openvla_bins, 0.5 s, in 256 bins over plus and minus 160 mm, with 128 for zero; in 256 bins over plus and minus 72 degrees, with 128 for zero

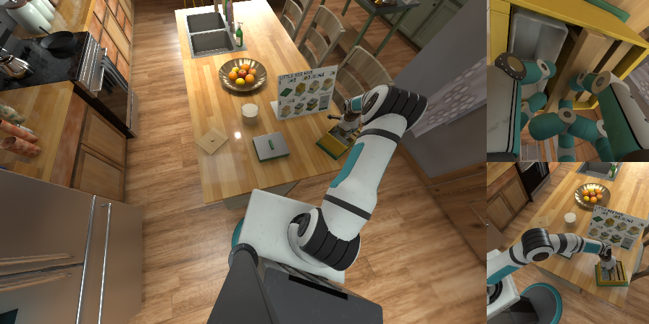R 615 -190 977, 38 30 87, 91 -27 -31, 36, tips 0 -35 147, 14 -3 146, -13 -17 93, -15 15 150, -33 -11 147. Base. Camera 968, 0 -42 -91

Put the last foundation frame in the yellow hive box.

129 134 139 129 126 129 33 128 128 128 128 128 128 128 128 128 128 128 128 128 128 128 128 128 128
